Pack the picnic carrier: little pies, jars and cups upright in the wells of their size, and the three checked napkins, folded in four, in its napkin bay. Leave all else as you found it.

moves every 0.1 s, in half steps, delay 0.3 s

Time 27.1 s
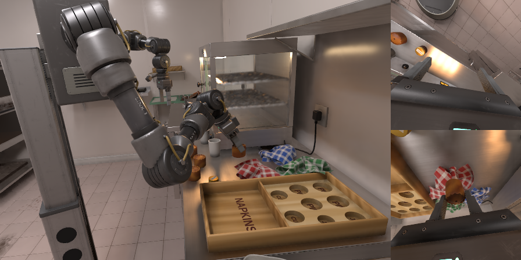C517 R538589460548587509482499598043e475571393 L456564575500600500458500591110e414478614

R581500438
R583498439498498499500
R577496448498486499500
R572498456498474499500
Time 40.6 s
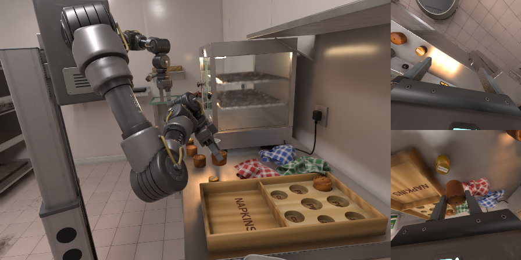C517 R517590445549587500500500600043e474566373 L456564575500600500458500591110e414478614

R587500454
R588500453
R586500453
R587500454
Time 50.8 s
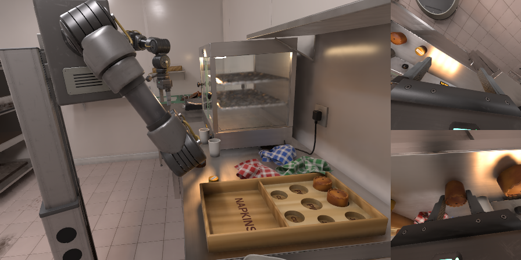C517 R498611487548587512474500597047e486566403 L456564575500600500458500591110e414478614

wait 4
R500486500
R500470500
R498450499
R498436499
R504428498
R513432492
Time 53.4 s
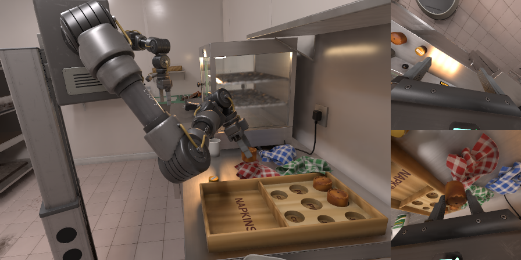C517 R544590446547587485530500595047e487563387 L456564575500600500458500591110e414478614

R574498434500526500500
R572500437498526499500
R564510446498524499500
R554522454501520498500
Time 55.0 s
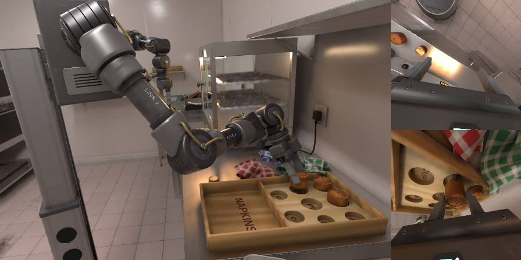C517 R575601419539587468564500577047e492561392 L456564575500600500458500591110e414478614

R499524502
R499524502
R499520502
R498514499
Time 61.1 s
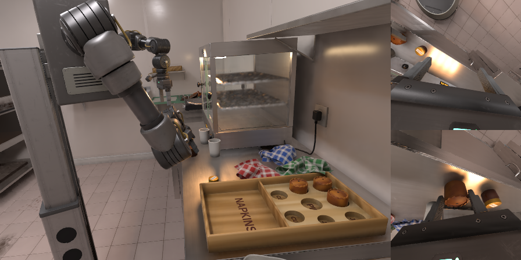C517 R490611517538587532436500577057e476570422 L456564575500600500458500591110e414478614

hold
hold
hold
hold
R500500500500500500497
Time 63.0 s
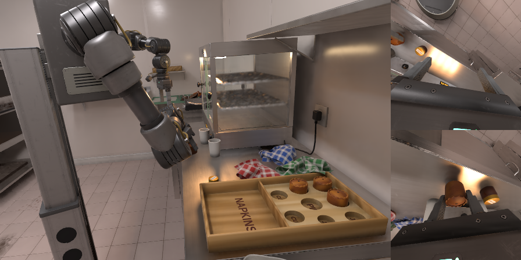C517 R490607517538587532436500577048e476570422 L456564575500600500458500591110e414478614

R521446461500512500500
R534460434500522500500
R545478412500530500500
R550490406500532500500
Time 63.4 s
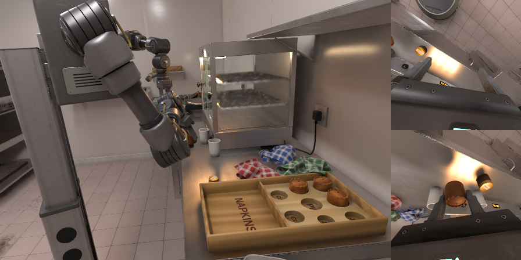C517 R490593515539587532437500577048e475570424 L456564575500600500458500591110e414478614

R551496400500532500500
R551498400500532500500
R552498405498532499500
R556498407498530499500
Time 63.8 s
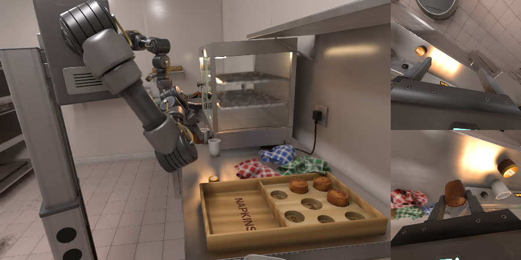C517 R500589497544587523454499589048e481569414 L456564575500600500458500591110e414478614

R557498413500524500500
R560500415500522500500
R564500420500518500500
R567500422498518499500
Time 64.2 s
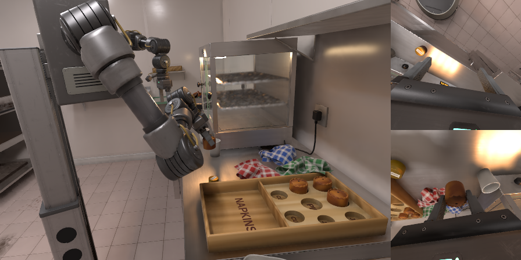C517 R510589477548587513474500597048e484567399 L456564575500600500458500591110e414478614

R565502426498518499500
R565502426498518499500
R566500424500516500500
R566500424500516500500e486500474
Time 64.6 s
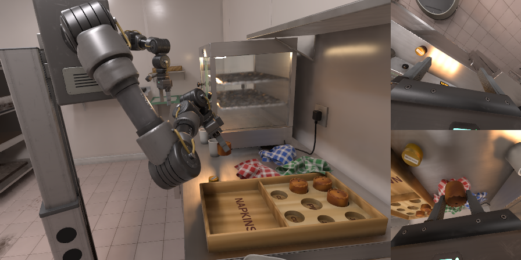C517 R522589463549587508486499599048e482566387 L456564575500600500458500591110e414478614

R566502424499518497500e489500481
R566500424499518497500e489502488
R566502424498518499500
R567500427500518500500
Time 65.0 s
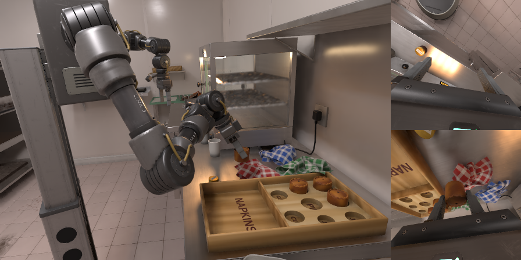C517 R537589445549587501499500600048e477567381 L456564575500600500458500591110e414478614

R568500425500518500500
R565500426498516499500
R565500426498516499500
R566502424498518499500
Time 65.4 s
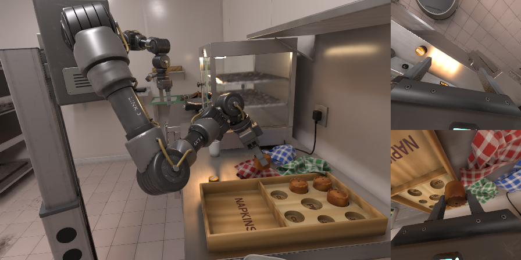C517 R549589431549587495511500599048e475568381 L456564575500600500458500591110e414478614

R568502425500518500500
R566502428500518500500
R558512437499516497500
R547524447498512499500
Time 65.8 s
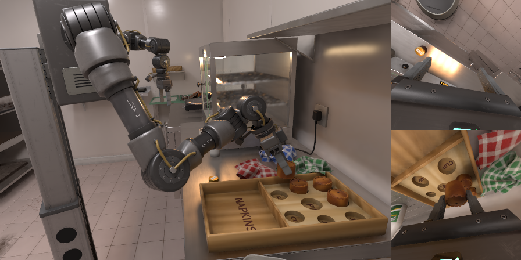C517 R564590413548587488524500597048e475569385 L456564575500600500458500591110e414478614

R527538470500506500500
R511544490
R501540503
R499530504
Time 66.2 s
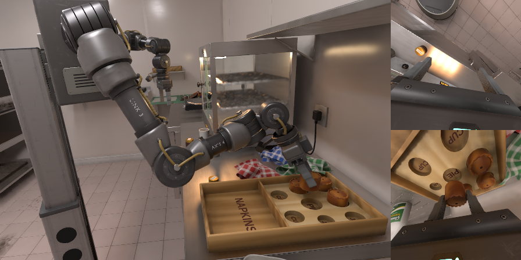C517 R575593401547587483533500594048e479568390 L456564575500600500458500591110e414478614

hold
R499506502
hold
hold
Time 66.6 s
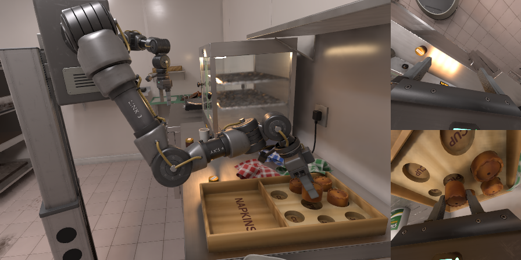C517 R576601400547587483534500594048e478570394 L456564575500600500458500591110e414478614

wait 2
R502504501
R502508501
R500516500
R500522500
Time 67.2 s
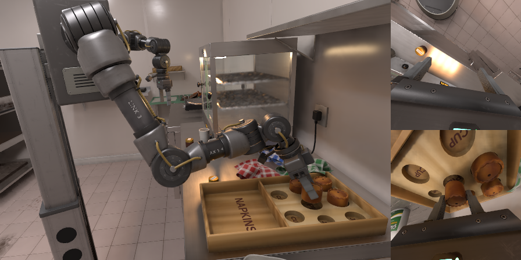C517 R576601400547587483534500594048e477570395 L456564575500600500458500591110e414478614

R498524499
R498522499
R498520499
R500514500
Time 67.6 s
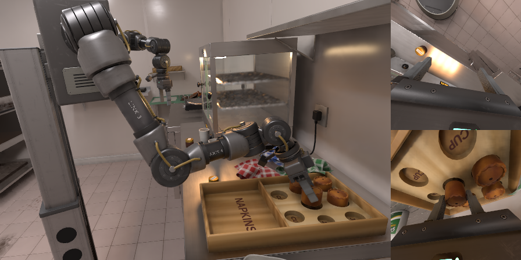C517 R576604400547587483534500594048e477570396 L456564575500600500458500591110e414478614

R500506500
hold
hold
R500500500500500500507
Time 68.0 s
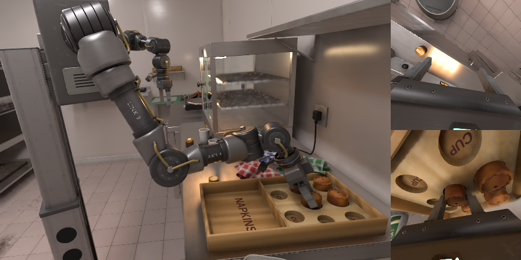C517 R576608400547587483534500594048e475571398 L456564575500600500458500591110e414478614

hold
hold
hold
hold
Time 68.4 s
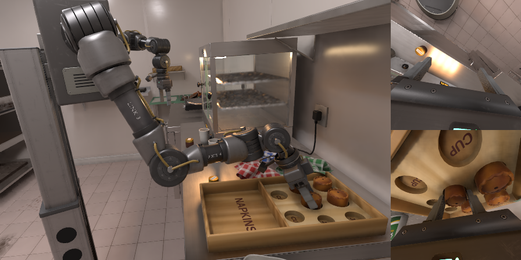C517 R576609400547587483534500594055e475571398 L456564575500600500458500591110e414478614

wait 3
R501486498
R501470498
R500454500
R499442502
R496434502
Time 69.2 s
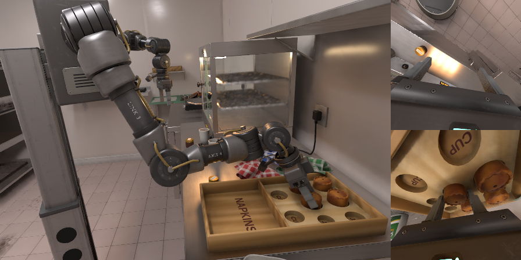C517 R576607400547587483534500594055e476571398 L456564575500600500458500591110e414478614

R489438510
R466454533500492500500
R442472555500484500503
R425488571500480500500
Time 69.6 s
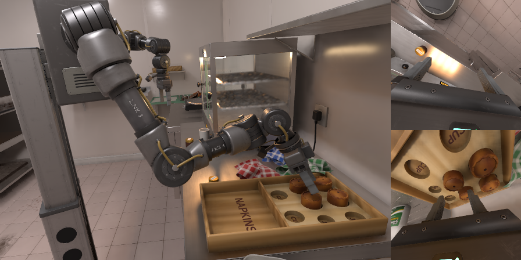C517 R576595401547587483534500594055e479569393 L456564575500600500458500591110e414478614

R422496576500480500500
R422500576500480500500
R423502574500480500500
R422502576502478501500
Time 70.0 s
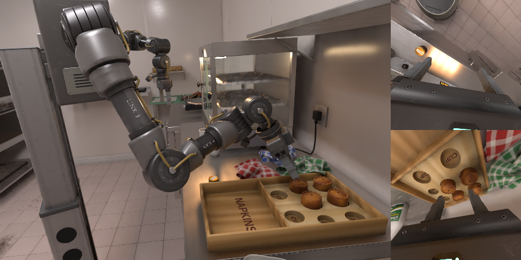C517 R564590412549587488524500597058e475569386 L456564575500600500458500591110e414478614

R422502576502478501500
R421500577500480500500
R421500577500480500500
R424500577502478501500
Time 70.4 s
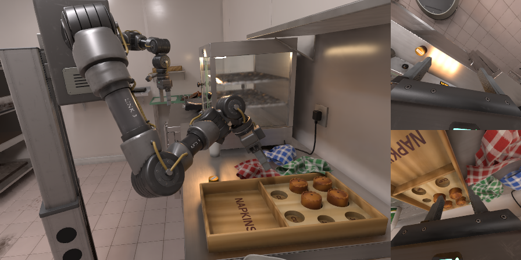C517 R548590428550586496509500600058e472569379 L456564575500600500458500591110e414478614

R423500578501478503503
R421500577501478503500
R422498576500480500500e526494522
R420500579502480501500e525498531
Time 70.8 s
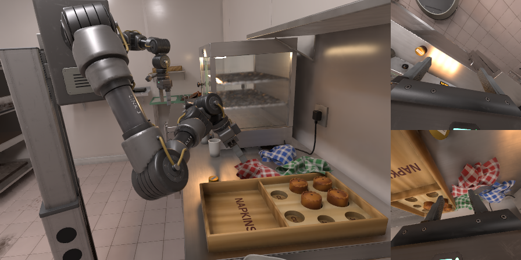C517 R534590441550586501497500600058e474566375 L456564575500600500458500591110e414478614

R423500578502480501500e520504542
R423500581502478501500
R428500582500478500500
R433502588500478500503
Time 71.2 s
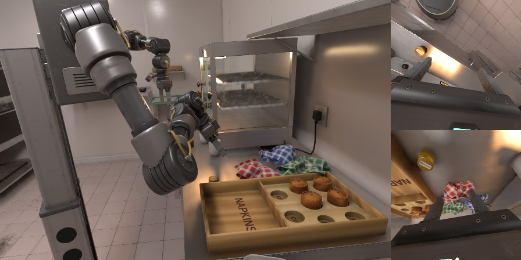C517 R516590459549587509481500598061e480565379 L456564575500600500458500591110e414478614

R440506592502480501500
R448508595502480501500
R454508599502480501500
R462510602500480500500
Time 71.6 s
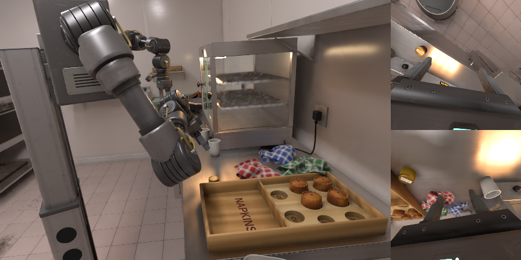C517 R501590476548586517466500594061e482567392 L456564575500600500458500591110e414478614

R467510602500482500503
R467512602501482503500
R468510603502482501500
R469512602500480500500
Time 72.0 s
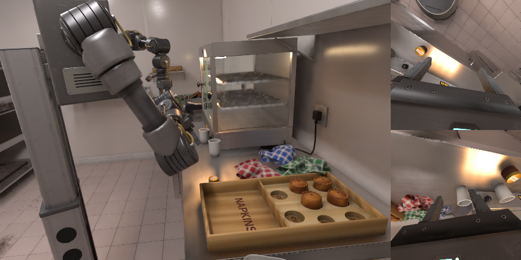C517 R493592497545586523454501589067e481569409 L456564575500600500458500591110e414478614

R473512600500482500500
R481514588502486501500
R491516573
R498518561
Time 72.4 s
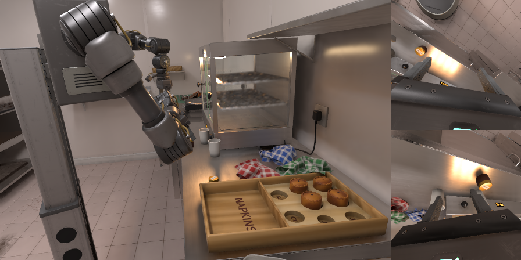C517 R486595519541587528442501582067e477568427 L456564575500600500458500591110e414478614

R503520554
R505522551
R505526547500498500497
R506528535
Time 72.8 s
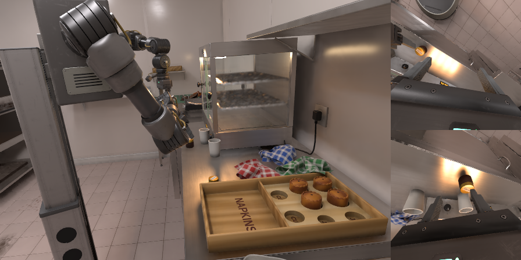C517 R485598534540587531439500579067e474565440 L456564575500600500458500591110e414478614

R504530519500500500497
R505534508
R505532503
R505526503
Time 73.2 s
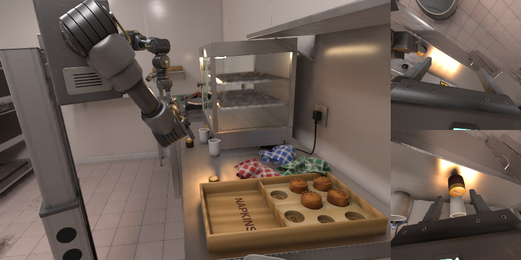C517 R486604542539587530438500579060e473562448 L456564575500600500458500591110e414478614

R502520504
hold
hold
hold
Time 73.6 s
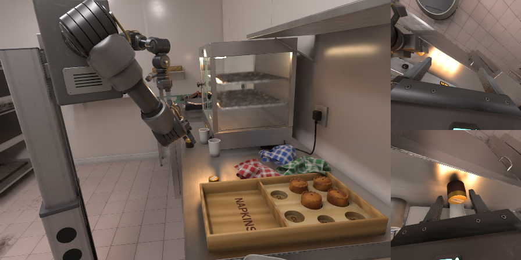C517 R487610543539587530439500579061e472562449 L456564575500600500458500591110e414478614

R501500498
hold
hold
R500500500500500500497
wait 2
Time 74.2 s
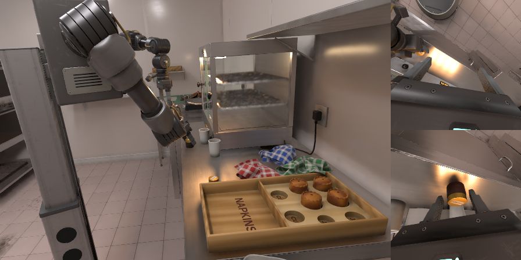C517 R487611544539587531439500579061e472562449 L456564575500600500458500591110e414478614

R498498499500500500497
hold
R500500500500500500497
hold
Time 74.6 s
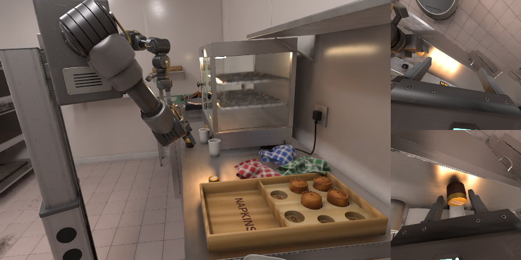C517 R487611544539587530439500579054e472562449 L456564575500600500458500591110e414478614

R500500500500500500497
hold
R500500500500500500497
hold
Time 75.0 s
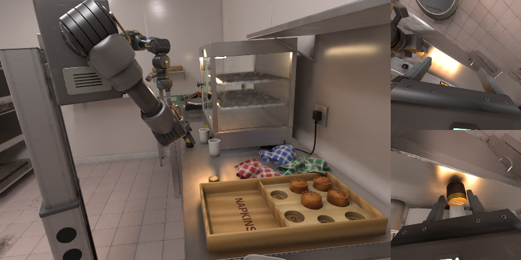C517 R487611544539587530439500579048e472562449 L456564575500600500458500591110e414478614

R500500500500500500497
hold
R501498498500500500497
hold
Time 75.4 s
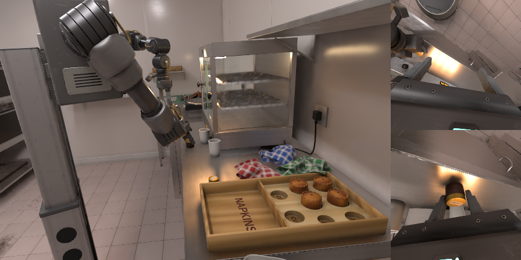C517 R487611544539587530439500579043e472562450 L456564575500600500458500591110e414478614

hold
R498500499
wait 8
R498488499
R496474495
R496460488
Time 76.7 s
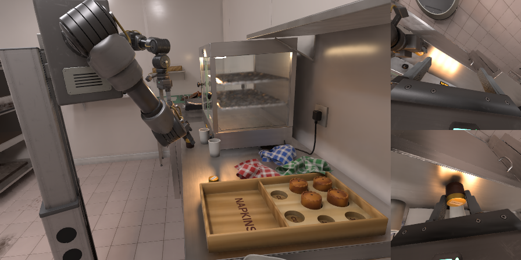C517 R487611544539587530439500579043e472562449 L456564575500600500458500591110e414478614

R496450476
R498450448
R501456422
R507462405
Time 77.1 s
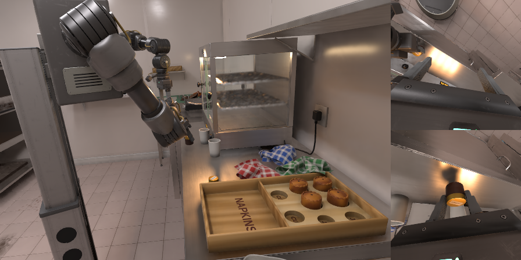C517 R486605542539587530439500579043e472562448 L456564575500600500458500591110e414478614

R512468398
R517474394500506500500
R524480394500514500500
R532486397500522500500
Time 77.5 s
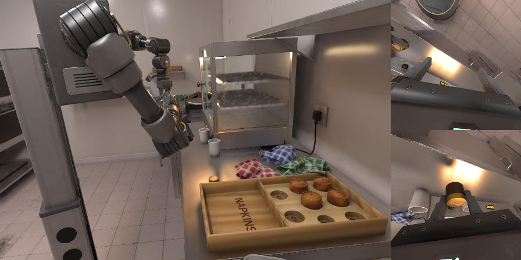C517 R486596526539587531438500579043e474566437 L456564575500600500458500591110e414478614

R539488396500526500500
R542490396498528499500
R543490394498530499500
R544492395500530500500
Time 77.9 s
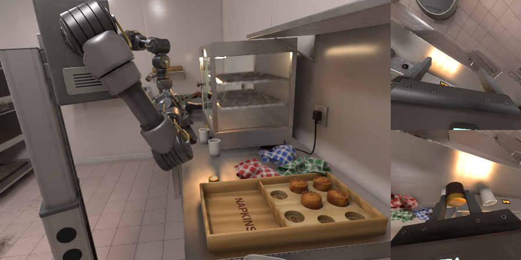C517 R491592504542587527447499585043e477570419 L456564575500600500458500591110e414478614

R548492397500528500500
R555494402500530500500
R561496411498532499500
R565498418498534499500
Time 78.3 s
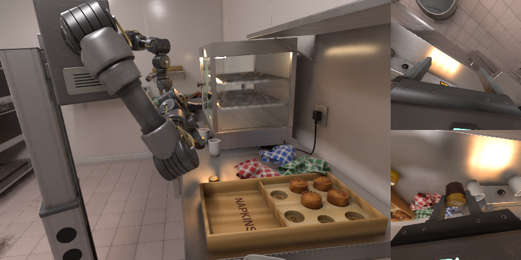C517 R499590486546587519463499593043e481569402 L456564575500600500458500591110e414478614

R569498423500534500500
R572500426500532500500
R574500427498532499500
R576500428498534499500
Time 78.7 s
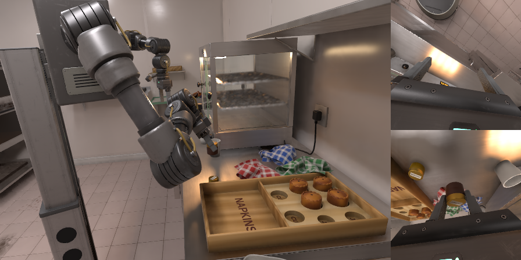C517 R513589464549587506488500599043e482566388 L456564575500600500458500591110e414478614

R576500428500534500500
R576500428500534500500
R574500427498534499500
R573500428498532499500
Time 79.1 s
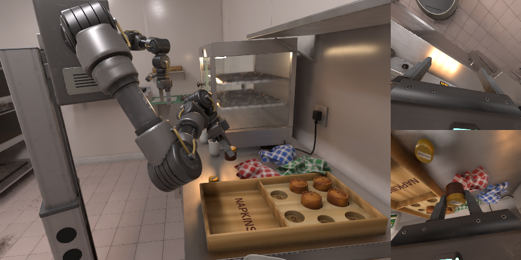C517 R526589451550587496508500600043e482564381 L456564575500600500458500591110e414478614

R573500428500532500500
R573500428501532498500
R572500430499532497500
R572500430498534499500
